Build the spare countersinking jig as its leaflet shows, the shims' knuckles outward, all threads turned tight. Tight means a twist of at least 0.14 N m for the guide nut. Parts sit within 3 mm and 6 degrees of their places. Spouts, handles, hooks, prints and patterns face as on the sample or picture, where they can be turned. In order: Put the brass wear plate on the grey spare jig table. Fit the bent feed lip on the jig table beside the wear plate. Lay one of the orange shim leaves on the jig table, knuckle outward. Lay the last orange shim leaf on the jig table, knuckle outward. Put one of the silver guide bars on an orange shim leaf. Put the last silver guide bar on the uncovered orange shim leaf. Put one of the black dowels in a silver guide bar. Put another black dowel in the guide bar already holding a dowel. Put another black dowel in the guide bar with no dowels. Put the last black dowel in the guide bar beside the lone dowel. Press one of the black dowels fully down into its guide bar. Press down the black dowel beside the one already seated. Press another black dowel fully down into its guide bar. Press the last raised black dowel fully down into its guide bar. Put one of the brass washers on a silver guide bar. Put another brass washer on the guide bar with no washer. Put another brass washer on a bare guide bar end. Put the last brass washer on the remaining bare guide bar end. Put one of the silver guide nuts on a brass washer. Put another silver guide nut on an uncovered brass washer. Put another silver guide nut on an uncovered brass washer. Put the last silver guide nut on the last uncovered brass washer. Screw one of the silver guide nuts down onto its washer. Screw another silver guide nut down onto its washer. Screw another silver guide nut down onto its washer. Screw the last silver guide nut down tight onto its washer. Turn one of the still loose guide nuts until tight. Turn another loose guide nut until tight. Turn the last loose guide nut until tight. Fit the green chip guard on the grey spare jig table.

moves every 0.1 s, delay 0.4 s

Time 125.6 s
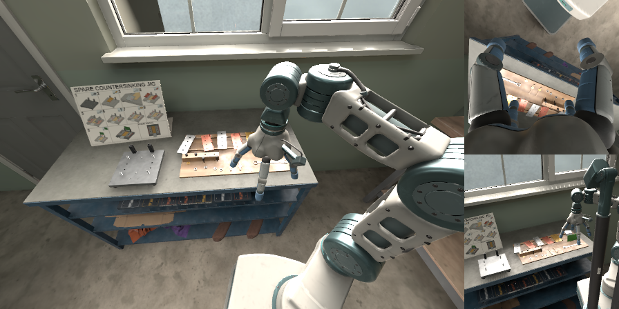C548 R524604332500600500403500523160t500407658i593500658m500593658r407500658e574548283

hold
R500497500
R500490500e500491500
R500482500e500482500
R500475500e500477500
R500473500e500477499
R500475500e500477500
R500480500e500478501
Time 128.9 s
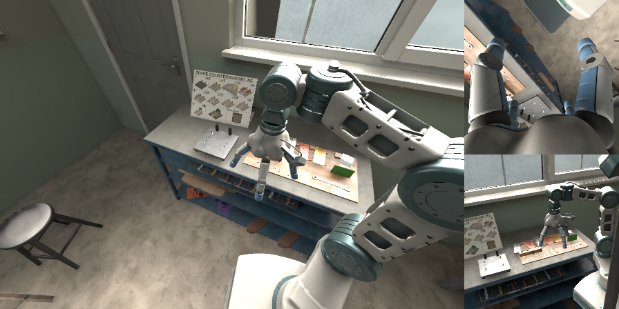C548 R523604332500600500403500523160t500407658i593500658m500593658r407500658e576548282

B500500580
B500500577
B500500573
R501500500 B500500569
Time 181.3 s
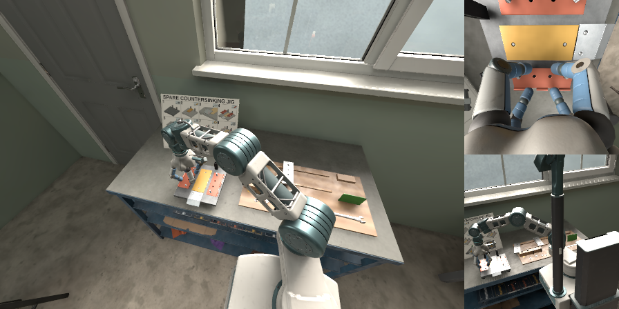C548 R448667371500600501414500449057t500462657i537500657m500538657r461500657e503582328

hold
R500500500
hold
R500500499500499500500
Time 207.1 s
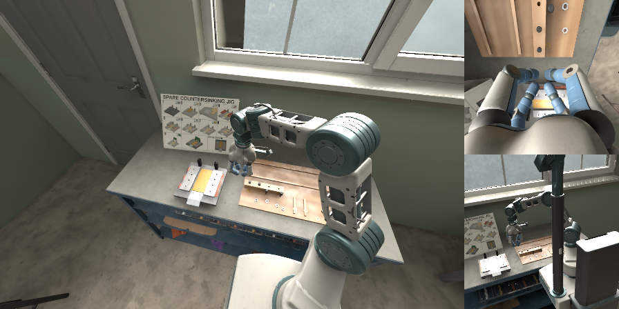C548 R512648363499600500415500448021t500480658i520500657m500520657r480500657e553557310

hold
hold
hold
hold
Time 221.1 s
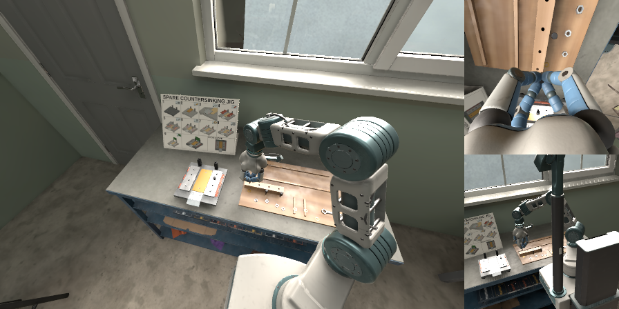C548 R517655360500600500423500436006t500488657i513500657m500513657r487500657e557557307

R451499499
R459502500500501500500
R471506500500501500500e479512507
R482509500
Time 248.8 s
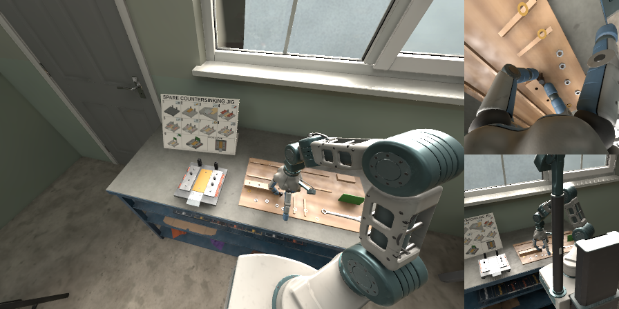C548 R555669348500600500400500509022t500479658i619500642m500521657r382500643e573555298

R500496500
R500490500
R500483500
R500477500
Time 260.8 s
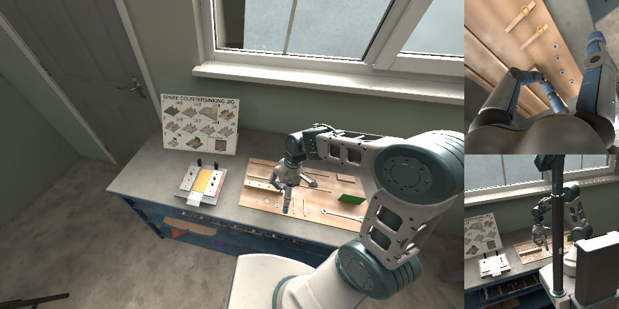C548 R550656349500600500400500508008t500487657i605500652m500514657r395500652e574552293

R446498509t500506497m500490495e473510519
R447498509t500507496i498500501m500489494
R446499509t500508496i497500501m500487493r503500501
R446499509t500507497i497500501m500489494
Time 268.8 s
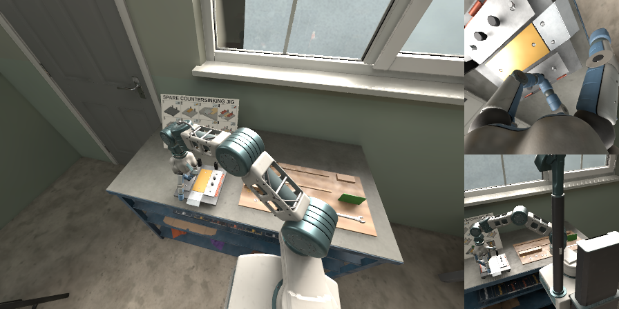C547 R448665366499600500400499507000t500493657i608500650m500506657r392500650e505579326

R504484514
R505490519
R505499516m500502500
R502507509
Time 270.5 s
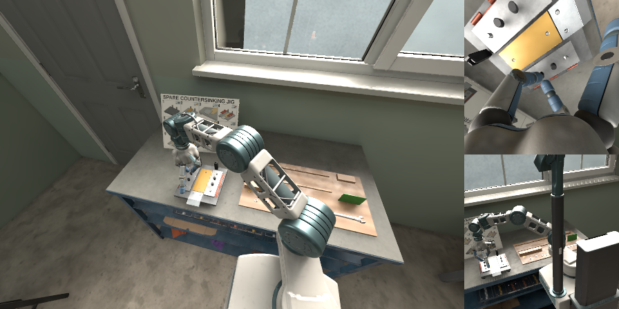C548 R450661374500600500400500507001t500490658i624500638m500510658r376500638e505580329

R499509500t500516491i493500506m500476485r507500506e498506502
R500507499i493500505r507500506
R500508500i493500505r507500505
Ri493500505r507500505
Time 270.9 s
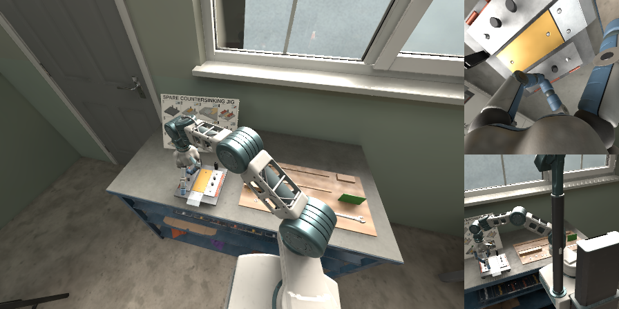C547 R451664374500600500400500507000t500493657i623500639m500508657r377500639e505581330

Ri493500505r507500505
Ri494500504r507500505
Ri493500504r507500505
R500507500i495500503m500478486r506500504
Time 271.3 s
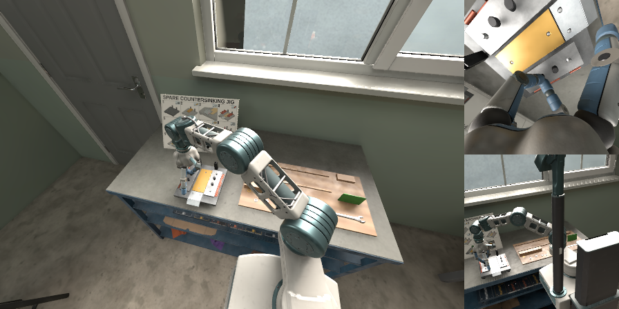C547 R450665374499600500400499507000t500494657i615500645m500507657r385500646e505582330

R500501500t500508494i501500500m500485490r499500499
R501494499t500498499i508500495m500498497r491500494
R506487498t500490500i515500489m500508500r483500487
R515482496t500490501i512500491m500509501r485500488
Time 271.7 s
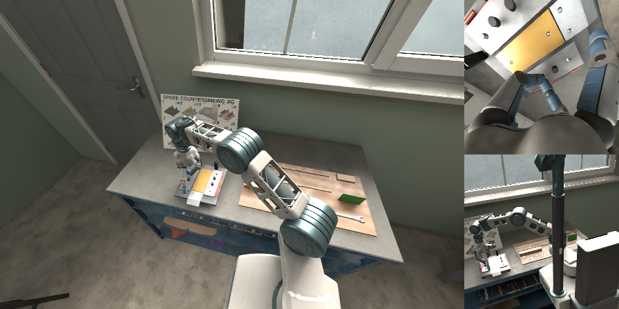C547 R450665374499600500400499507000t500494657i608500650m500507657r393500651e505582330

R527483494r489500491
R536486491t500497501i504500497
R542488489i503500498
R543492489i503500498
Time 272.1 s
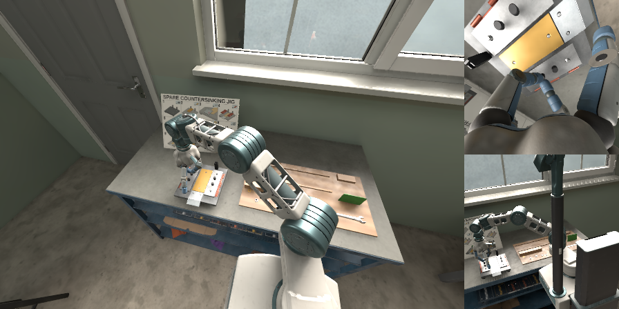C548 R452661373500600500400500507002t500489656i616500644m500510656r384500645e506580329

R538499491
R531506492i501500499
R519511495
R508512498
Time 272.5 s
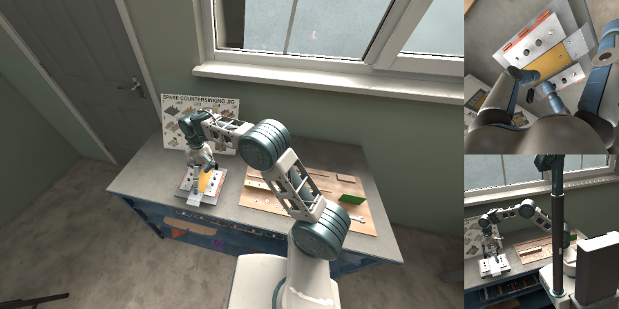C548 R468656369499600500400499507013t500484658i623500639m500516658r376500638e519572325

R502509499
hold
hold
hold
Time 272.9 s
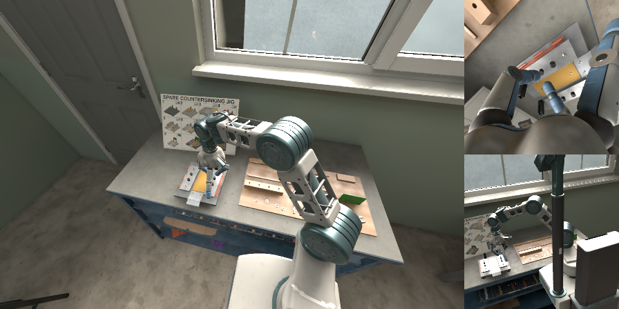C548 R479659367499600500400499507013t500484658i624500638m500516658r376500638e529567321

Rt500505500m500495500
R500501500
R500502500t500505500m500494500
R500504500t500505500m500494500
R500506500t500505500m500494500
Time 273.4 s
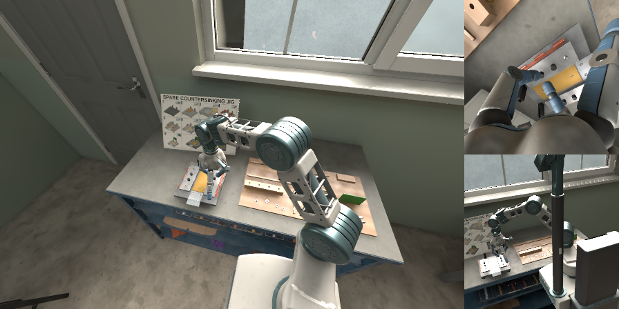C548 R479660367500600500400500507013t500484658i624500638m500516658r376500638e529567321

R500508500m500497500
R500509500t500505497i499500501m500493496r501500501
R500509500t500511494i496500503m500484491r504500503
R501509500t500515491i493500506m500476485r507500506
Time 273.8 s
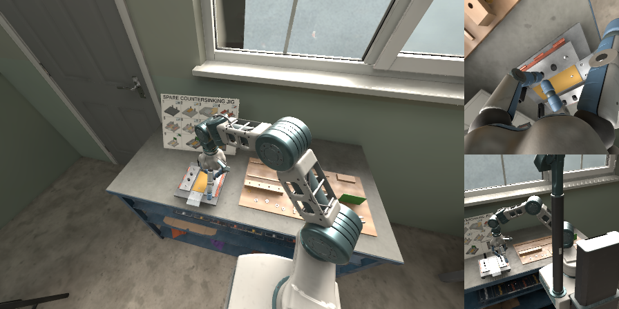C548 R479661367500600500400500507002t500489658i624500638m500510658r376500638e529568322

R500509500t500515491m500476485
R500507500i493500505r507500505
R500508500i493500505r507500505
Ri493500505r507500505
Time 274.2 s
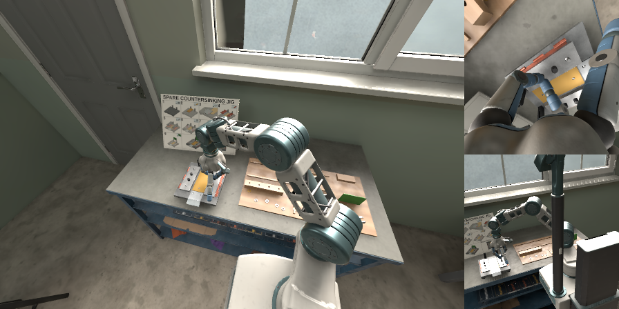C547 R479664367500600500400500507000t500493657i623500639m500507657r377500639e528569323

Ri493500505r507500505
Ri493500505r507500505
Ri493500504r507500504
R500507500i494500503r506500503
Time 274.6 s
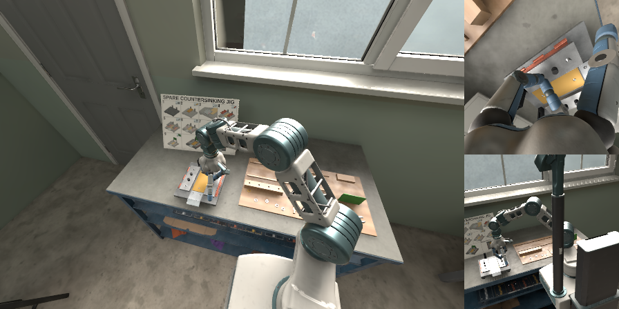C547 R479665367499600500400499507000t500494657i614500646m500507657r386500646e527569323

R500501500t500509495i501500499m500485490r499500499
R500493500500499499500t500498499i512500492m500499497r488500492
R500483499500497499500t500491501i518500488m500509500r486500490
R499476495500494500500t500491501i516500488m500509501r486500490
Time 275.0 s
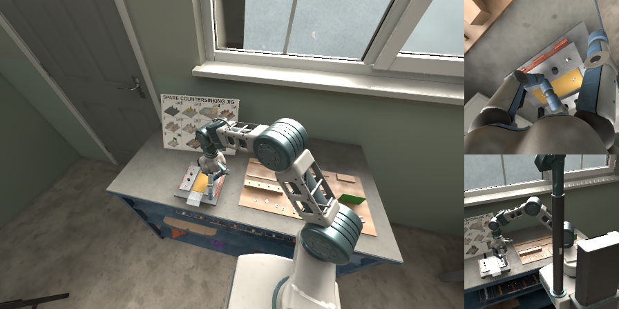C547 R479665367499600500400499507000t500494657i607500651m500507657r393500651e527569323

R497483486500491500500t500493501i510500492m500508501r490500492e506493489
R495494479500489500500r493500494e504496488
R496504482500491500500i502500498
R497510490499494500500
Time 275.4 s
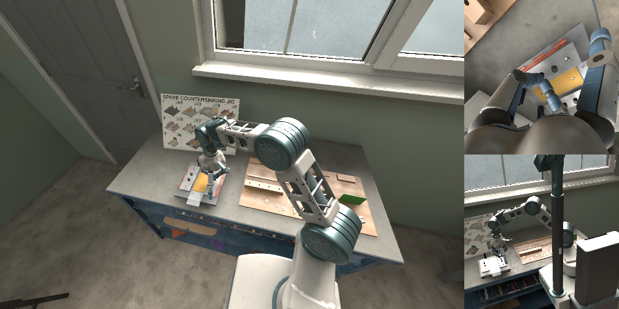C548 R479661366500600500400500505000t500491656i614500646m500508656r387500647e528568322

R499509497r499500499
hold
hold
hold
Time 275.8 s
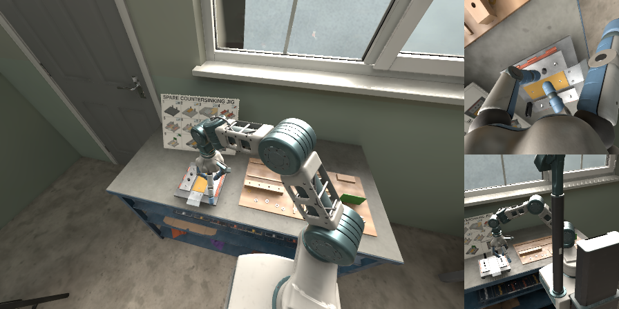C547 R477659359500600500400500491013t500484657i623500639m500516657r377500639e529566318

Rt500505500m500495500
R500501500
R500502500t500505500m500495500
R500504500t500505500m500495500
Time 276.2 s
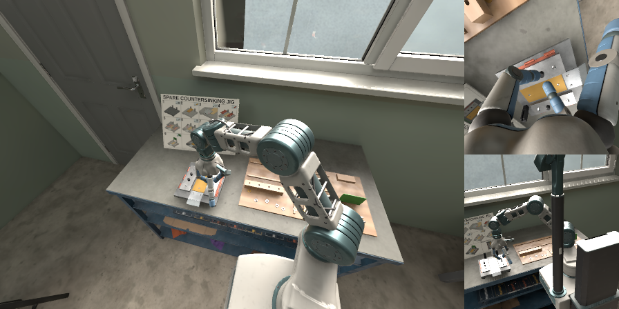C548 R477660359500600499401500489013t500484657i624500638m500516657r377500638e529567318

R501506500t500505500m500495500
R501508500t500505500m500495500
R500509500t500502499m500497499
R500509500t500508496i498500502m500489494r501500501
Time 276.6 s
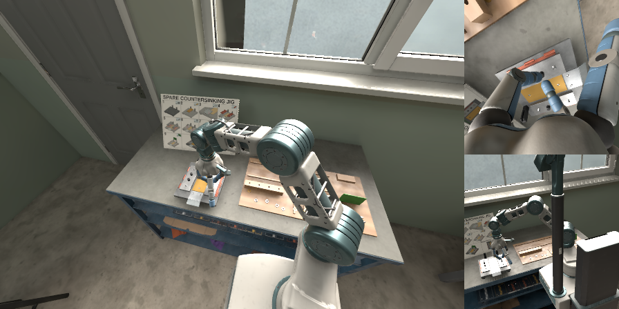C548 R477661359500600499401500489002t500489658i624500638m500511657r377500638e529567318

R500508499i495500505r504500503
R501508499t500513493i493500506m500481489r505500504
R500507500t500516491i493500506m500477485r507500505
R500508500i493500506r506500505
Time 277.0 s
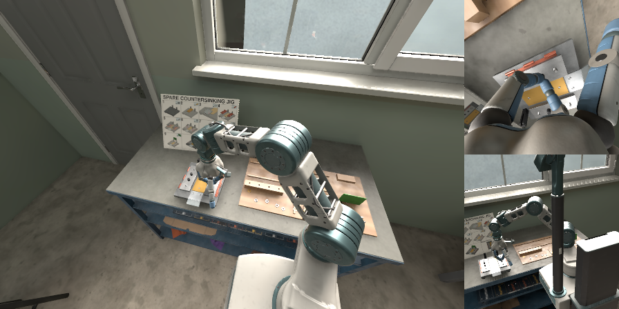C548 R477664359500600499401500489000t500492658i624500638m500508658r377500638e528568319

Rt500515491i493500505r506500505
Ri494500504r505500504
Ri496500503r507500505
Ri494500504r507500505
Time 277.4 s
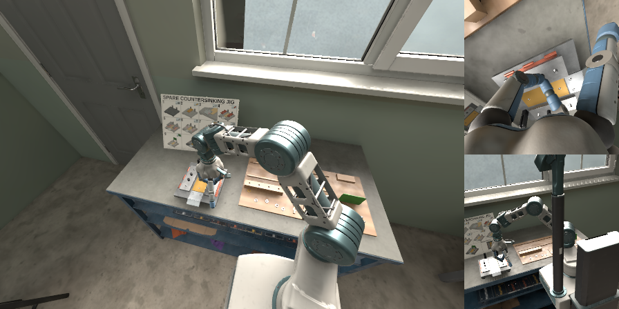C547 R477665359500600500401500490000t500494657i617500644m500507657r382500642e527568319

R500506500i494500504m500478486r506500504
R500500500t500509494i499500500m500484490r499500500
R501492499t500500498i508500494m500497497r490500493
R504481499501502500500t500493500i517500487m500505500r485500489
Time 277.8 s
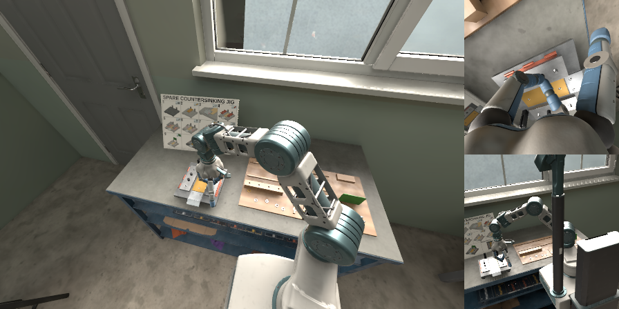C547 R477665359500600500401500490000t500494657i611500649m500507657r389500648e527568319

R510473499501504500500i516500488m500506501r487500490
R524476498501506500500t500495501
R538483497502508500500
R548493496502509499500m500502500
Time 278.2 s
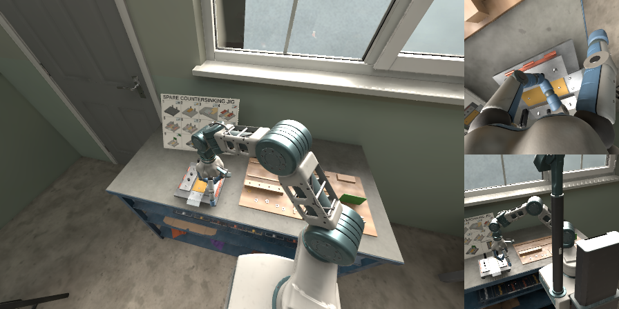C548 R478663359500600499401500490000t500492657i611500649m500507657r387500647e528567318

R551501496502510499500
R551508496502510500500
R550510496502510500500
R544511496502509500500
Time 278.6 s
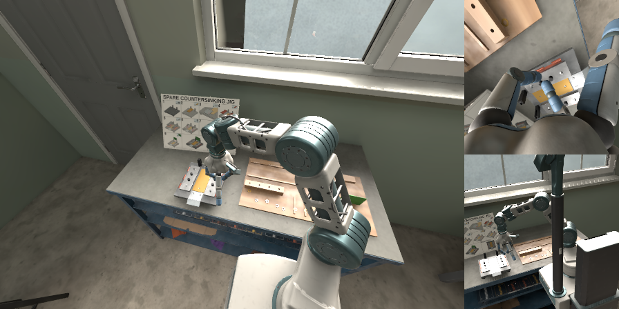C548 R489654358500600503400500500007t500487657i624500639m500513658r376500638e537561313

R535512497501507499500
R524513498501504499500
R515512499500503500500
R506508500
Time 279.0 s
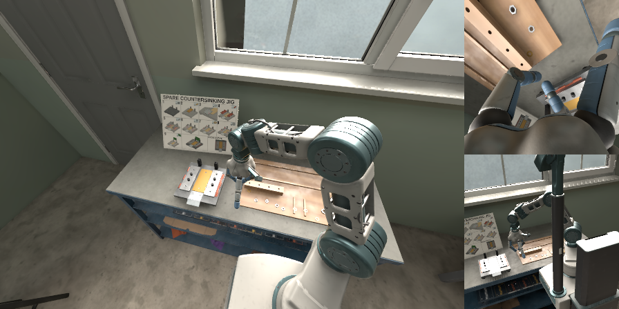C548 R513658356501600506401500516008t500487657i624500638m500514657r376500638e553556306

R502503500
hold
hold
hold
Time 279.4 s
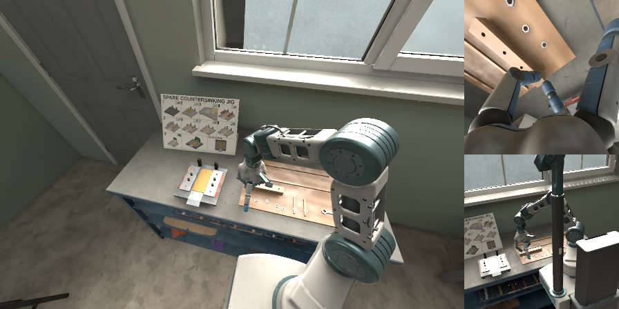C548 R520662356501600506402500521008t500487657i624500638m500514657r376500638e556556305

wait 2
R500506500
R499513501e497506504
R499519501e496510506
R500520500e495508506
R501518500501500500500
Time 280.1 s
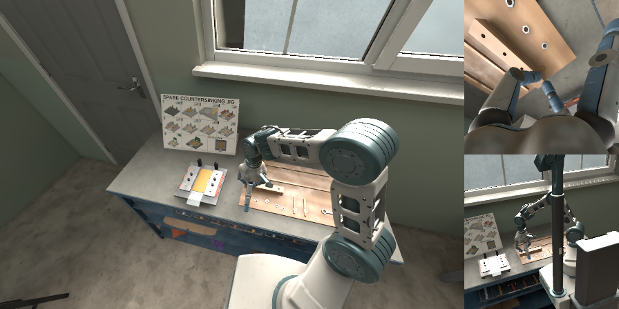C548 R520662356501600506402500521008t500487657i624500638m500514657r376500638e556556305

R500515500
R500511499
R500508499
R500504500
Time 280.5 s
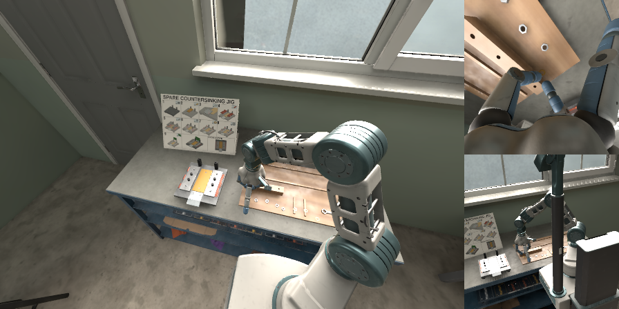C547 R520669356501600506402500521008t500487657i624500638m500514657r376500638e554559308

hold
hold
Rt500505500m500496500
hold
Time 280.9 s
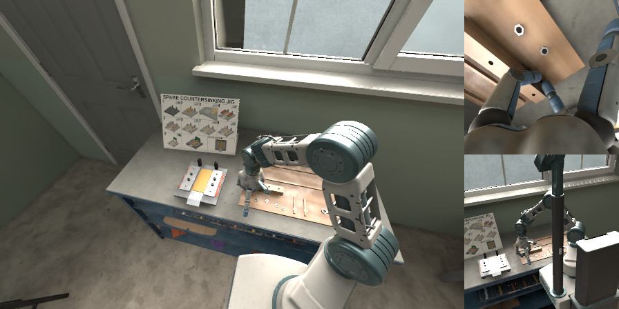C548 R520674356501600507402500521008t500487657i624500638m500514657r376500638e552561310

Rm500496500
Rt500505500m500495500
hold
Rt500503499m500496498
Rt500507496i497500503m500489494r503500503
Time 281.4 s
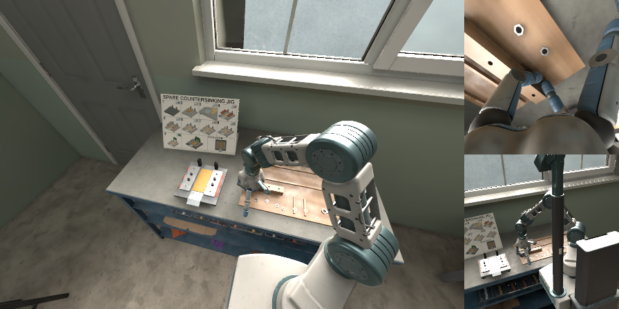C548 R520674356501600507402500521002t500490657i624500638m500511657r376500638e552561310

Rt500510494i493500506m500484491r507500506
Ri493500506r507500506
R500501500i493500506r507500506
Ri493500505r507500505
